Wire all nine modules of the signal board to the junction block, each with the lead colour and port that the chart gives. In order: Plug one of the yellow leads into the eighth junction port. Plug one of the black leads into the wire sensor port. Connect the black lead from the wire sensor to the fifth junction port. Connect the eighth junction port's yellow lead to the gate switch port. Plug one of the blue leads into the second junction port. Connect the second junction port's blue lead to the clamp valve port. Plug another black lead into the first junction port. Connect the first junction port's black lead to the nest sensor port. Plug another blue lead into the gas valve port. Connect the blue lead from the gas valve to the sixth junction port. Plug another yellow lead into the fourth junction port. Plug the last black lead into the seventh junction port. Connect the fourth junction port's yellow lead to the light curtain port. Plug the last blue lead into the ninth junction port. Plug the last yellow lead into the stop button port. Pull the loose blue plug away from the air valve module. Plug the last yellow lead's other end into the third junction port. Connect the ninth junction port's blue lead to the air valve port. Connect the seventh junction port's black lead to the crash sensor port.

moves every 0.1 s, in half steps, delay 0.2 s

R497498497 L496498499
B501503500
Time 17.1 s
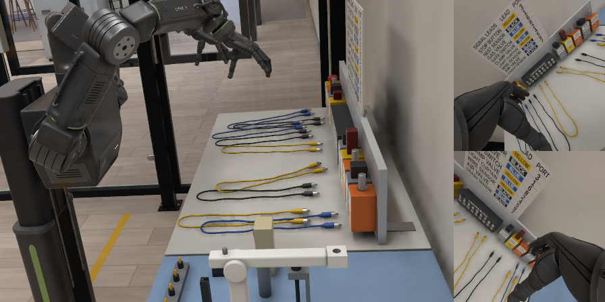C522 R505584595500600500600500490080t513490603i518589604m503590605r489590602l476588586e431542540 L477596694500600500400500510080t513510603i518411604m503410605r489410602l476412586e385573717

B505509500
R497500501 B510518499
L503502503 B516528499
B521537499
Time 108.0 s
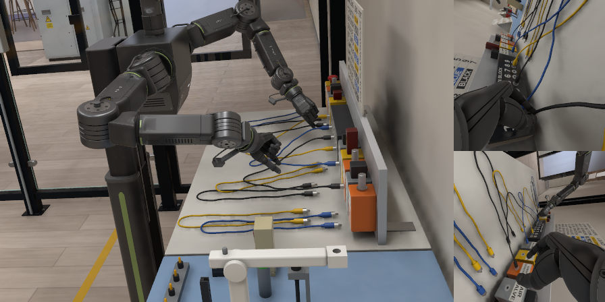C522 R517635557564576495511497599019t513517605i513562606m505537562r492534555l482532550e415591541 L560662699549587507484501599000t510468604i515456606m505463555r492465549l482466544e509571764

L498500502
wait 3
L502498504
L506496503
L514496502
L516498500
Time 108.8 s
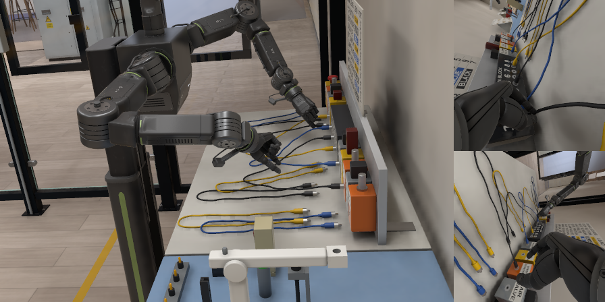C522 R517635557564576495511497599019t513517605i513562606m505537562r492534555l482532550e415591541 L560663699549587507484501599000t510468604i515456606m505463555r492465549l482466544e509572764

L514498500
hold
L502498502500500500500t503492498i501509497
Lt503490497i501511496r500499499
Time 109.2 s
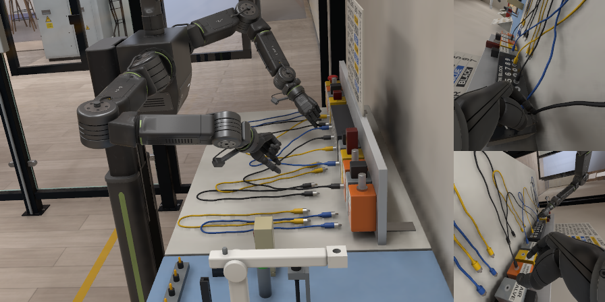C522 R517635557564576495511497599019t513517605i513562606m505537562r492534555l482532550e415591541 L563662699549587507484501599000t510468604i515456606m505463555r492465549l482466544e509571763

Lt503489496i501512495m500499499l500499499
Lt503487496i501513495m500499498r500499498
L502498498500496500500t503485495i501515494
L503496494500488500500l500500499
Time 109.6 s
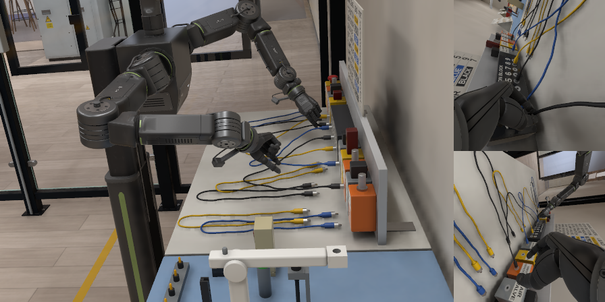C522 R517635557564576495511497599019t513517605i513562606m505537562r492534555l482532550e415591541 L563662699549587507484501599000t510469604i515457606m505463555r492464549l482465544e510571763

L507494491500480500500m500500499
L509494491500476500500t502484494i499515493
L515496494500478498500
L524498495
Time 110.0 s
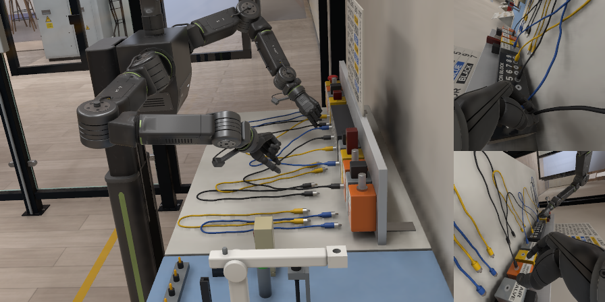C522 R517635557564576495511497599019t513517605i513562606m505537562r492534555l482532550e415591541 L563662698548587511478500598000t512469605i518458605m505462553r492464547l482465543e510571762

L528500497
L528500499
L520500502500506500500
L513500505500522500500
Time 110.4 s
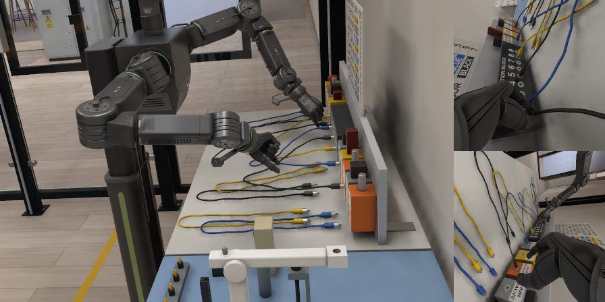C522 R516635557564576495511497599019t513517605i513562606m505537562r492534555l482532550e416591541 L565662697547587514470501595000t512471605i516461604m505462553r492464547l482465543e512570759

L507500509500536498500
L501500512500546498500
L497500512500550498500
L495500511500550498500
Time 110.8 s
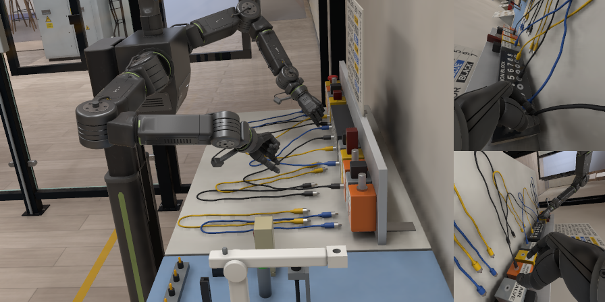C522 R516635557564576495511497599019t513517605i513562606m505537562r492534555l482532550e416591541 L565662697548587508482501598000t512472605i516462604m505462553r492464547l482465543e512571760

L495500509500542500500
L497500506500528500500
hold
hold
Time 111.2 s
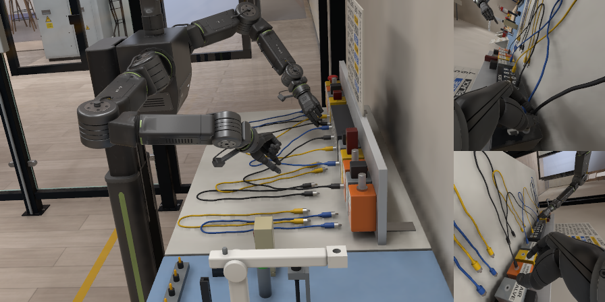C522 R517635557564576495511497599019t513517605i513562606m505537562r492534555l482532550e416591541 L565662698549587496508501600000t512471605i516461604m505462553r492464547l482465543e510573763

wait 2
Lt502484495i500510496
Lt502492497i499501499m500501503r500501502l501501502
Lt501503499i497490501m500500506r500502506l501501505
Lt501507500i497484501m500501508r500502507l500501504
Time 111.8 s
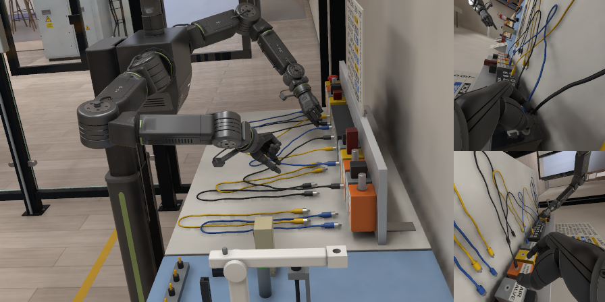C522 R517635557564576495511497599019t513517605i513562606m505537562r492534555l482532550e415591541 L564662698549587494511501599000t512470605i516461604m505462553r492464547l482465543e509573764

Lt500508500i497484500m500501506
Lt500507500m500500504r500500503l500500501
Lt500503500i499496500l500500501
Li500500501
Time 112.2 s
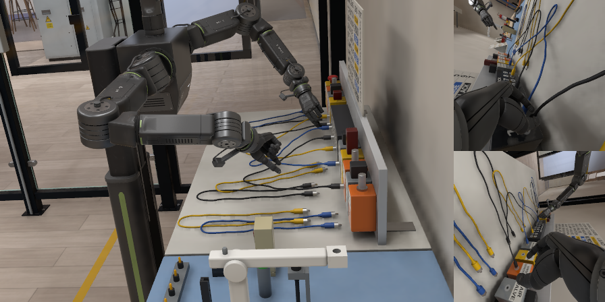C522 R517635557564576495511497599019t513517605i513562606m505537562r492534555l482532550e415591541 L565662698549587494512501599007t513475605i514447605m506464560r492466554l482466547e509573764

Lt500499500i500501500l500500501
Lt500499500l500501502
L496492502
L494480503l500500501
L492468505500502498500
